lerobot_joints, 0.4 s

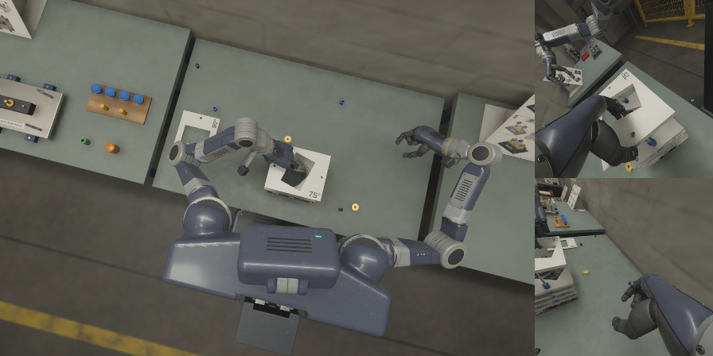R joints 71 77 -62 76 110 -94 -24, 460 -332 290, -27 32 -91, 77 64 0, 19, tips 16 23 124, 15 71 125, 6 44 74, -10 40 66, -22 39 60. L joints 40 58 -59 120 91 -97 -26, 315 58 247, 0 -2 -100, 14 99 -2, 57, tips 15 -11 124, 24 -81 126, 7 -84 125, -10 -43 56, -22 -42 51. Torso joints 604. Base. Camera 142 65 1278, 11 2 -99, 24 -97 0
{"right_j1.pos": 70.5, "right_j2.pos": 77.4, "right_j3.pos": -62.2, "right_j4.pos": 75.7, "right_j5.pos": 110.4, "right_j6.pos": -94.4, "right_j7.pos": -23.5, "right_grip.pos": 20, "right_thumb_x.pos": 15.5, "right_thumb_y.pos": 23.0, "right_thumb_z.pos": 124.3, "right_index_x.pos": 15.2, "right_index_y.pos": 70.8, "right_index_z.pos": 125.4, "right_middle_x.pos": 6.4, "right_middle_y.pos": 43.8, "right_middle_z.pos": 73.8, "right_ring_x.pos": -9.9, "right_ring_y.pos": 40.0, "right_ring_z.pos": 65.9, "right_little_x.pos": -21.6, "right_little_y.pos": 38.6, "right_little_z.pos": 59.6, "left_j1.pos": 40.5, "left_j2.pos": 57.6, "left_j3.pos": -59.2, "left_j4.pos": 119.8, "left_j5.pos": 91.4, "left_j6.pos": -96.5, "left_j7.pos": -26.3, "left_grip.pos": 59, "left_thumb_x.pos": 14.9, "left_thumb_y.pos": -10.8, "left_thumb_z.pos": 124.3, "left_index_x.pos": 24.2, "left_index_y.pos": -81.0, "left_index_z.pos": 125.5, "left_middle_x.pos": 6.6, "left_middle_y.pos": -83.6, "left_middle_z.pos": 125.4, "left_ring_x.pos": -10.0, "left_ring_y.pos": -43.3, "left_ring_z.pos": 55.6, "left_little_x.pos": -22.0, "left_little_y.pos": -41.8, "left_little_z.pos": 51.1, "t1.pos": 604.0, "forward.pos": 0.0, "left.pos": 0.0, "turn_left.pos": 0.0}

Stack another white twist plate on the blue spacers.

{"right_j1.pos": 70.5, "right_j2.pos": 77.4, "right_j3.pos": -62.2, "right_j4.pos": 75.7, "right_j5.pos": 110.4, "right_j6.pos": -94.4, "right_j7.pos": -23.6, "right_grip.pos": 20, "right_thumb_x.pos": 15.4, "right_thumb_y.pos": 23.2, "right_thumb_z.pos": 124.3, "right_index_x.pos": 15.1, "right_index_y.pos": 70.4, "right_index_z.pos": 125.4, "right_middle_x.pos": 6.3, "right_middle_y.pos": 44.1, "right_middle_z.pos": 73.3, "right_ring_x.pos": -10.0, "right_ring_y.pos": 40.0, "right_ring_z.pos": 65.6, "right_little_x.pos": -21.3, "right_little_y.pos": 38.6, "right_little_z.pos": 59.6, "left_j1.pos": 41.5, "left_j2.pos": 55.8, "left_j3.pos": -60.5, "left_j4.pos": 120.1, "left_j5.pos": 90.0, "left_j6.pos": -96.2, "left_j7.pos": -27.6, "left_grip.pos": 44, "left_thumb_x.pos": 18.9, "left_thumb_y.pos": -43.7, "left_thumb_z.pos": 117.3, "left_index_x.pos": 21.9, "left_index_y.pos": -63.7, "left_index_z.pos": 123.2, "left_middle_x.pos": 6.1, "left_middle_y.pos": -67.2, "left_middle_z.pos": 121.8, "left_ring_x.pos": -10.1, "left_ring_y.pos": -43.5, "left_ring_z.pos": 55.3, "left_little_x.pos": -21.6, "left_little_y.pos": -41.9, "left_little_z.pos": 51.2, "t1.pos": 604.1, "forward.pos": 0.1, "left.pos": 0.1, "turn_left.pos": 0.0}
